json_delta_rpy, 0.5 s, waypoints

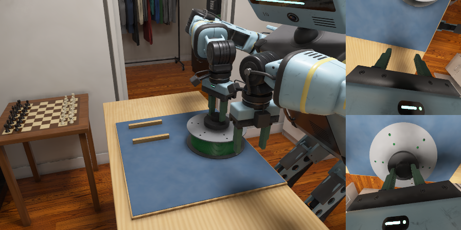R 429 3 119, 0 0 -100, 34 -94 0, 40. L 431 220 136, 1 1 -100, -100 1 -1, 62. Base. Camera 770 747 543, -22 -86 -46, -97 26 -2

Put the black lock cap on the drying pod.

{"right": {"position": {"x": 0.0, "y": 0.2, "z": -3.0}, "rotation": {"roll": -0.3, "pitch": -0.5, "yaw": -59.5}, "grip": 0.27}, "left": {"position": {"x": 0.1, "y": 0.1, "z": 0.1}}, "base": {"forward": 0.2, "left": 0.1, "turn_left": 0.0}}
